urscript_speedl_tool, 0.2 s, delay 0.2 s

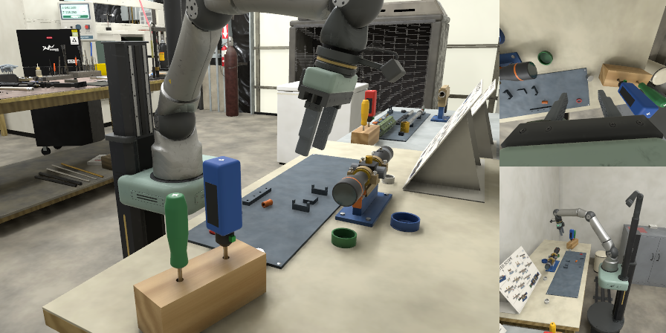R 99 159 633, -24 97 6, -52 -8 -85, 58. Base. Camera 378, 0 30 96, 100 2 0

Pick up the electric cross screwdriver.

speedl(in_tool([-0.076, 0.252, -0.051, 0.15, 0.38, 0.41]), a=5)
rq_move(121)
set_base([0.000, 0.000, 0.00])
